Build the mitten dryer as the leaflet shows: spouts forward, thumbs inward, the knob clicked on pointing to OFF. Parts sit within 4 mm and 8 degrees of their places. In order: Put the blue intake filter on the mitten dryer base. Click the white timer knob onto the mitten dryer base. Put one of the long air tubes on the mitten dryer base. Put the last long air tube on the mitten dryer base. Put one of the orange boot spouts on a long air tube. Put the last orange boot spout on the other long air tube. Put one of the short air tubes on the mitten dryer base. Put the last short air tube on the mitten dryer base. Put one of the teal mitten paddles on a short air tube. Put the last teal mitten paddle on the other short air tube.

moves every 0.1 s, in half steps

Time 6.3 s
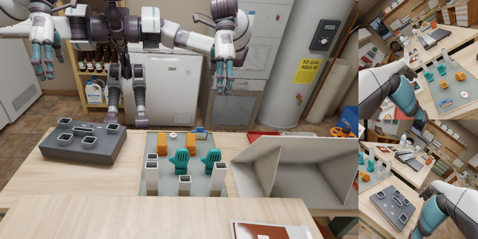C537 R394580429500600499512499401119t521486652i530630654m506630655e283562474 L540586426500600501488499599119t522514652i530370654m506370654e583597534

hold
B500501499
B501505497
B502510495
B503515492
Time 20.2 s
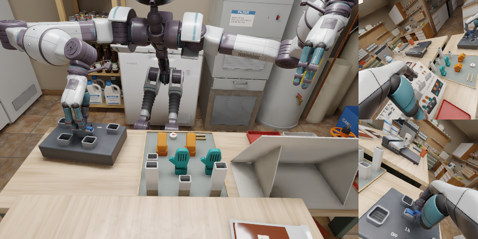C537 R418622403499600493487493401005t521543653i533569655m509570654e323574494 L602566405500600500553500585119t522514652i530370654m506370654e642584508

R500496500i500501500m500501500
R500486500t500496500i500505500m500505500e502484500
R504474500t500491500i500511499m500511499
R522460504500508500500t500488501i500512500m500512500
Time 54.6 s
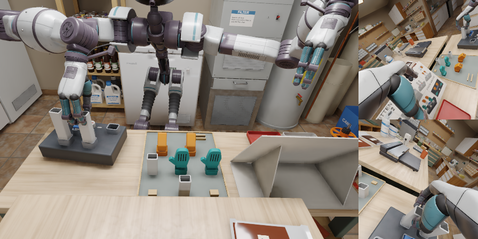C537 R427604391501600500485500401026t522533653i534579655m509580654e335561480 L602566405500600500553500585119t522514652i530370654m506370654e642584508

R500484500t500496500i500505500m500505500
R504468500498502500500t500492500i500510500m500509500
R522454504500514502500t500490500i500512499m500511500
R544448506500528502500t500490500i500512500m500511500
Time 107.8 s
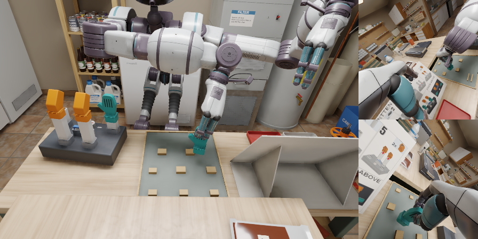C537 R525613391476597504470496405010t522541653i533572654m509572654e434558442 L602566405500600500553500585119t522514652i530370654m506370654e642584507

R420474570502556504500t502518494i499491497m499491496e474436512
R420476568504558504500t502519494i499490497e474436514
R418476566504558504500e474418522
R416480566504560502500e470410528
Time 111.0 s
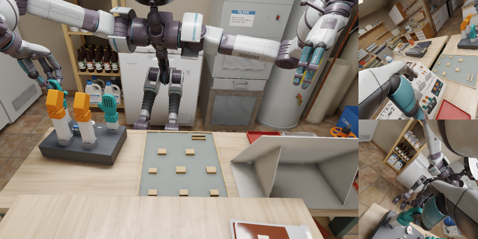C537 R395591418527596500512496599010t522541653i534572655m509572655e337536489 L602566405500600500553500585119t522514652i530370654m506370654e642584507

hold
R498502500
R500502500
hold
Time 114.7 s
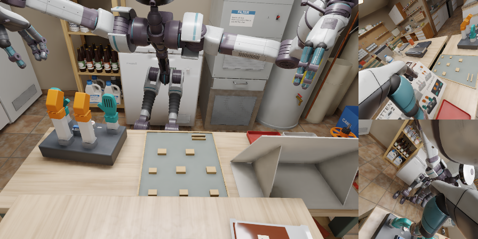C537 R380569420531594487520507598059t521518653i534598655m509598655e331531499 L602566405500600500553500585119t522514652i530370654m506370654e642584508

R414498512484512492500e448542556
R432502510488510494500
R458500508492508496500
R478498504494504498500
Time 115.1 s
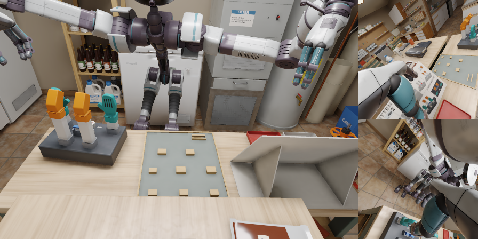C537 R368569421534591477527513595059t521518653i534598655m509598655e323538509 L602566405500600500553500585119t522514652i530370654m506370654e642584507

R490500502
hold
R498502500
hold
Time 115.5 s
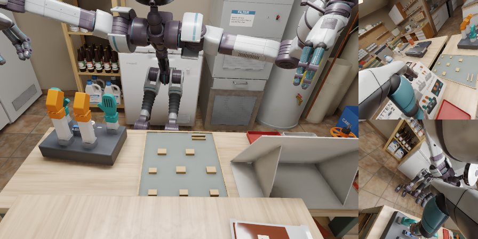C537 R367569421534591477527514595059t521518653i534598655m509598655e322539510 L602566405500600500553500585119t522514652i530370654m506370654e642584507

hold
hold
hold
hold
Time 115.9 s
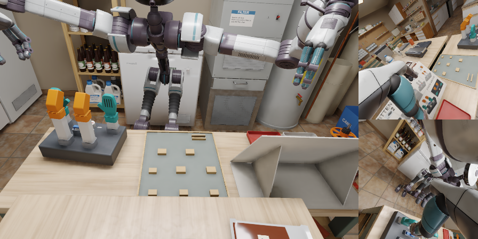C537 R367569421534591477527514595059t521518653i534598655m509598655e322539510 L602566405500600500553500585119t522514652i530370654m506370654e642584507

hold
hold
hold
hold
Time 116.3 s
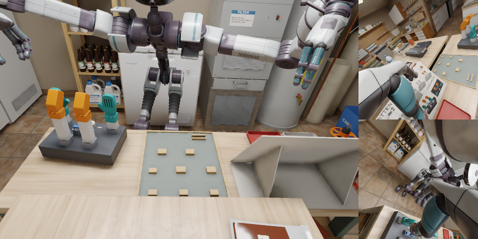C537 R367569421534591477527514595059t521518653i534598655m509598655e322539510 L602566405500600500553500585119t522514652i530370654m506370654e642584507

done
